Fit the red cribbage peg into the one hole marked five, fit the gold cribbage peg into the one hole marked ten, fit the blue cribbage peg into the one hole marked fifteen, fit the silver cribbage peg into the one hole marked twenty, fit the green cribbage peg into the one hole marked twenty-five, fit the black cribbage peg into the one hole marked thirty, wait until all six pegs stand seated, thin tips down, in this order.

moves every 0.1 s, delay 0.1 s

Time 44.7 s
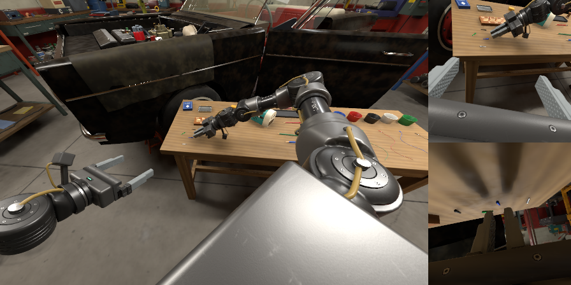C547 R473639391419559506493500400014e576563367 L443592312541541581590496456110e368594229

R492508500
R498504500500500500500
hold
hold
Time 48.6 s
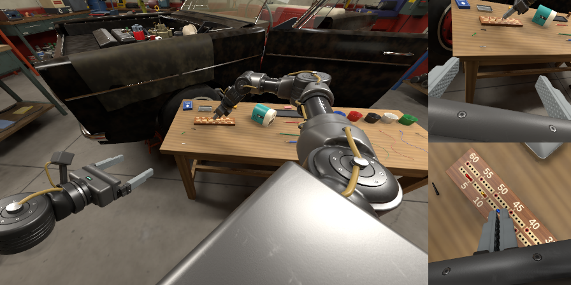C547 R502633423456584530553497585003e581560365 L443592312541541581590496456110e368593229

R500504500
R500504500
R500504499
R500504499
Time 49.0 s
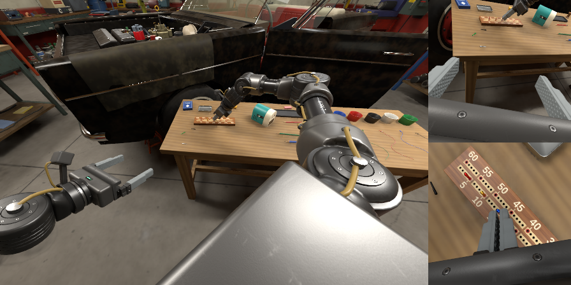C547 R502634423456584531553497585003e580561365 L443592312541541581590496456110e368593229

R500505500
R500505500e499499500
R500504500e499498500
R500502500
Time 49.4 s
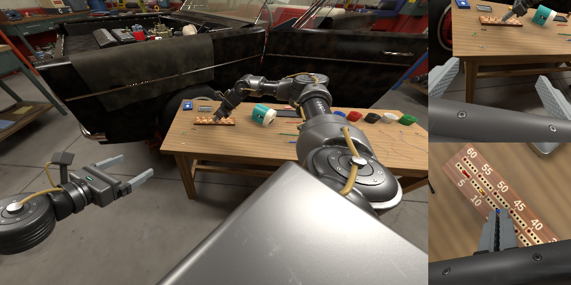C547 R502637423456584531553497585003e580562365 L443592312541541581590496456110e368594229

R500503499
R500503499500500500500
hold
hold
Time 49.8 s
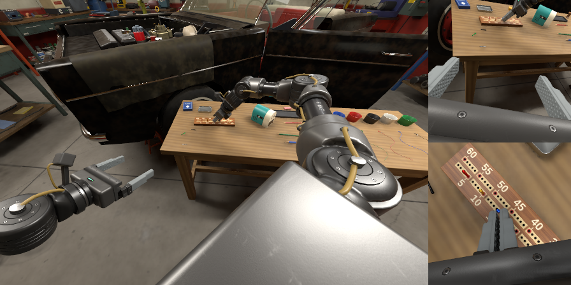C547 R502637423455584531553497585003e580562365 L443593312541541581590496456110e368594229

R500500500500500500500
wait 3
R500500500500500500515
R500500500500500500512
hold
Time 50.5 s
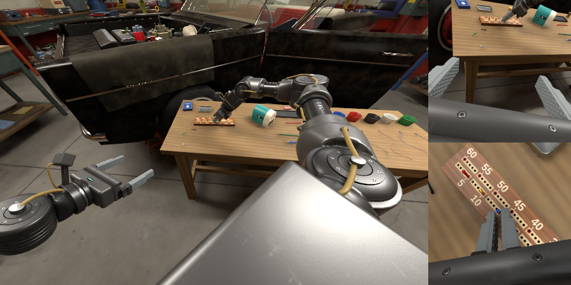C547 R502637423455584531553497585015e581562365 L443593312541541581590496456110e368594229

hold
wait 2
R497489495499499498500
R492479487499497495500
R478474473498492490500
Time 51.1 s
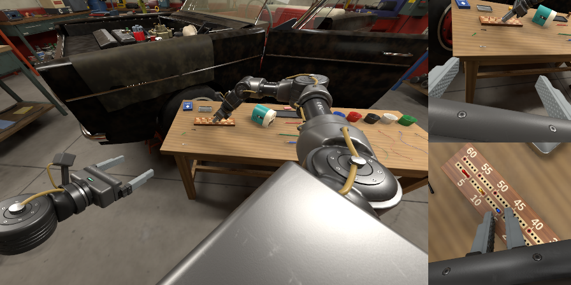C547 R501634421457585530552496585015e580560365 L443593312541541581590496456110e368594229

R465478459497488484500
R453484450495484480500e439477515
R449490448494483479500e426478513
R448495447493483480500e417473507
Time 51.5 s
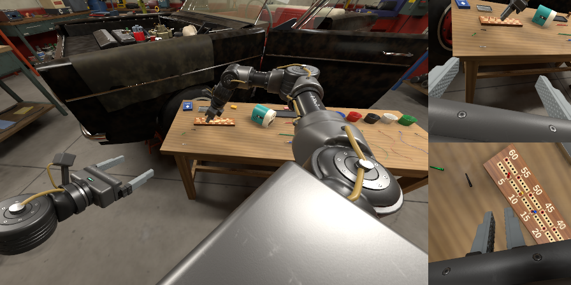C547 R485627404472594519534491594015e561553370 L443593312541541581590496456110e368594229

R448499446492482480500e412467499
R451504448491482481500e409466490
R454508453491484483500e411473482
R466515465493488488500e433489483
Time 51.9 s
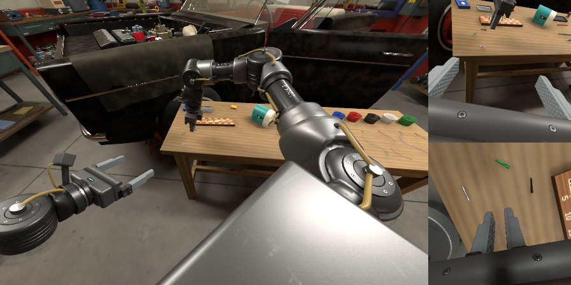C547 R469628387491599505512496599015e527541368 L443593312541541581590496456110e369594229

R480519479496493493500e458502488
R493515491498497497500
R498507497
hold
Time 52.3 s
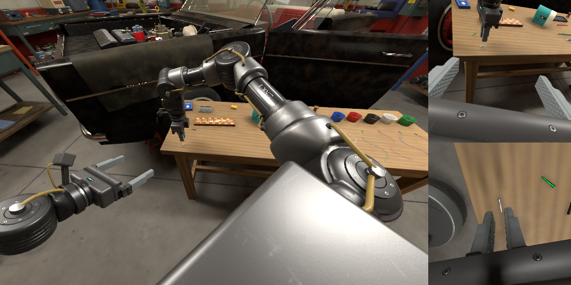C547 R461634379500600500503500600015e516542364 L443593312541541581590496456110e368594229

hold
hold
R500510501
R501519501
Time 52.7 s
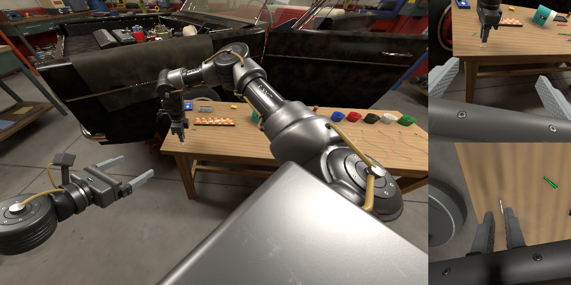C547 R461635379500600500503500600015e516543365 L443593312541541581590496456110e368594229

R501525501
R500523500
R500516500
R500508500
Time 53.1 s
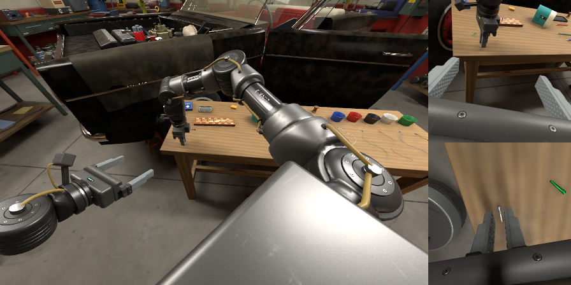C547 R461643379500600500503500600015e515549365 L443593312541541581590496456110e369594229

R500502500
R500501500
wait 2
R500501500500500500485
hold
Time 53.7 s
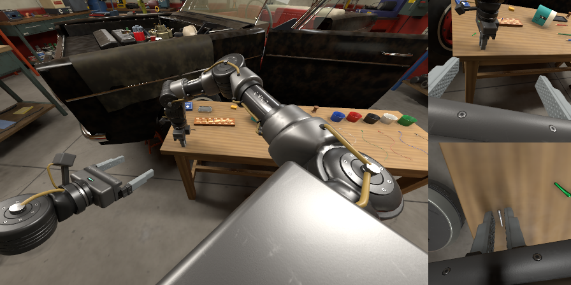C547 R461644379500600500503500600015e515549365 L443593312541541581590496456110e368595229

hold
hold
hold
hold
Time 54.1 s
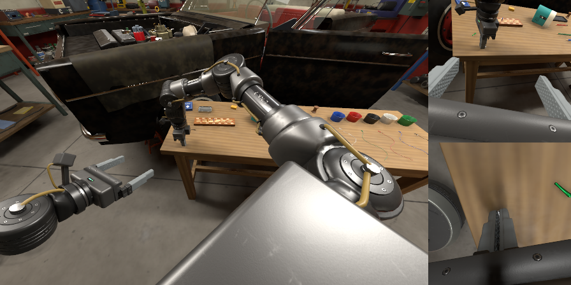C547 R461644379500600500503500600003e515549365 L443593312541541581590496456110e368594229

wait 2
R499497502500489500500
R498493505500477500500
R496492508500462500500
R495494509500450500500e489485494
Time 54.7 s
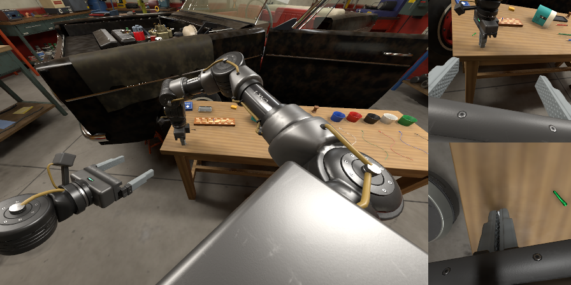C547 R460642381500600500477500597003e514547364 L443593312541541581590496456110e368594229

R493497510500442500500e488491494
R491498511501440500500e489498495
R491501510501442500500e490504496
R491502508500444500500e488505495
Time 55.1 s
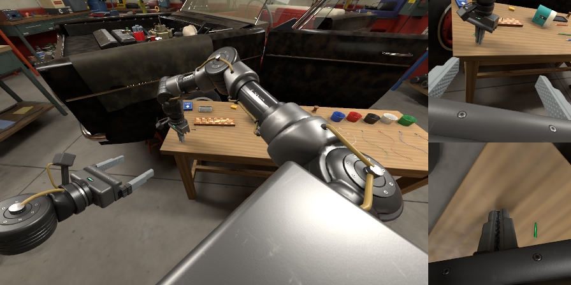C547 R457641385500600500416500554003e509545362 L443593312541541581590496456110e368594229

R493504506500455500500e490506496
R495506504500468500500e492506497
R498506502501482500500e497508499
R499505501e499507500
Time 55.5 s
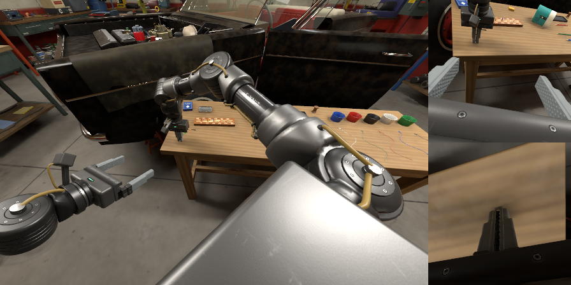C547 R455644387500600501400500509003e506548361 L443593312541541581590496456110e369594229

Re501505501
hold
hold
hold
R500500500499500500514
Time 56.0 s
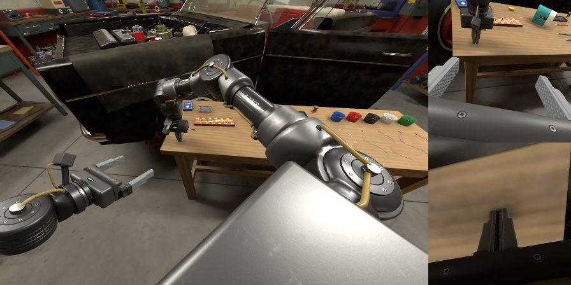C547 R455644387500600501400500508003e506549361 L443593312541541581590496456110e369595229

R500500500499500500512
hold
hold
hold
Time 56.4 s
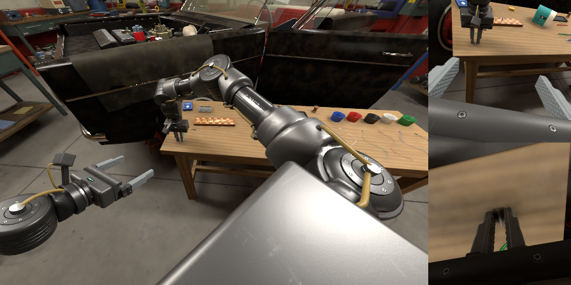C547 R455644387500600500400500508015e506549361 L443593312541541581590496456110e369594229

hold
R501498499512500499500
R500495499524501497500
R500494498534501496500
R499494497538501496500
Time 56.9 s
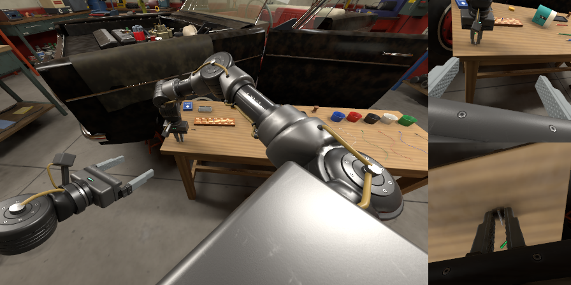C547 R455643386503597525400501509015e505546360 L443593312541541581590496456110e368594229

R499495496540501496500
R499497496540501496500
R500499497536500497500
R499500497530500497500e453521463
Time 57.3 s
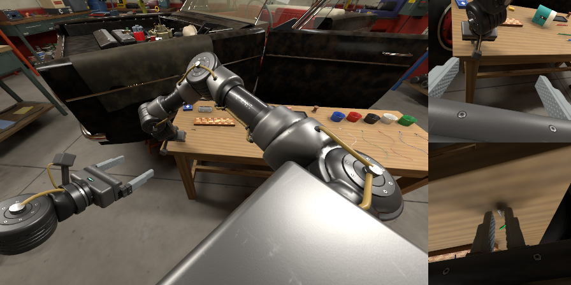C547 R455641385508572569401500511015e490549351 L443593312541541581590496456110e369594229

R499502498518500498500e466513471
R499502499
R501502500502500500500
hold
